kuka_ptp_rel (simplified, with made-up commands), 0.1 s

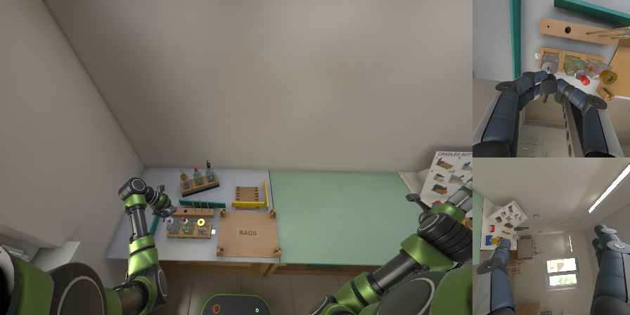R joints 53 -1 141 1 -88 0, 392 -624 590, 61 -79 4, -2 3 100, 126, tips 0 -75 146, 12 74 147, -12 74 147. L joints 26 7 93 39 -111 78, 476 346 224, 2 3 -100, 7 -100 -3, 12, tips 0 14 145, 12 -14 146, -12 -15 147. Torso joints 807. Base. Camera 111 2 1051, 66 2 -75, 3 -100 0

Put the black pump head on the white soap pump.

L: PTP_REL {A1 0.17, A2 -0.08, A3 -0.07, A4 0.16, A5 0.38, A6 0.28}
L: GRIP(0.4)
